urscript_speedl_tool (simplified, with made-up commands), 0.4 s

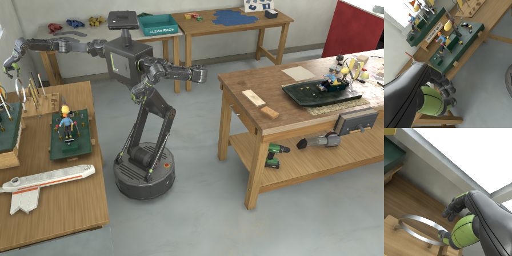R -1137 980 1762, 0 100 -1, -95 -1 -31, 24, tips 15 27 125, 23 67 125, 6 66 125, -10 40 67, -21 39 59. L -272 937 1406, 0 100 1, 100 0 -2, 5, tips 15 -37 125, 24 -57 126, 6 -57 125, -10 -40 66, -21 -39 60. Base. Camera 1231, 1 62 78, 100 -1 0

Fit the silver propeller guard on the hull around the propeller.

right: speedl(in_tool([0.002, 0.001, 0.015, 0.00, 0.00, 0.00]), a=5)
right: rq_move(190)
right: set_thumb([0.000, 0.000, 0.000])
right: set_index([0.000, 0.000, 0.000])
right: set_middle([0.000, 0.000, 0.000])
right: set_ring([0.000, 0.000, 0.000])
right: set_little([0.000, 0.000, 0.000])
left: speedl(in_tool([0.000, 0.000, 0.000, 0.00, 0.00, 0.00]), a=5)
left: rq_move(240)
left: set_thumb([0.000, 0.000, 0.000])
left: set_index([0.000, 0.000, 0.000])
left: set_middle([0.000, 0.000, 0.000])
left: set_ring([0.000, 0.000, 0.000])
left: set_little([0.000, 0.000, 0.000])
set_base([0.000, 0.000, 0.000])
